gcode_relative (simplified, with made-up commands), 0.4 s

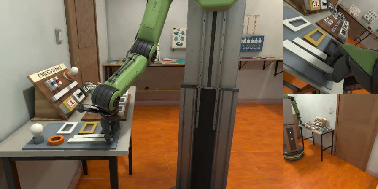R 300 -341 823, 0 0 -100, -95 -32 0, 22, tips 15 26 125, 24 63 126, 6 65 125, -10 40 66. Base. Camera 921 -2 1200, -91 -31 -28, -32 95 -1

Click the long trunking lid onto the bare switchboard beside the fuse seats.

G91 G1 X2.1 Y-0.5 Z0.1 A0.0 B0.0 C0.0 S4.1
M100 (thumb) 1.0 14.8 -5.1
M100 (index) -1.8 -6.1 -2.8
M100 (middle) 0.0 -6.6 -3.1
M100 (ring) 0.0 0.0 -4.7
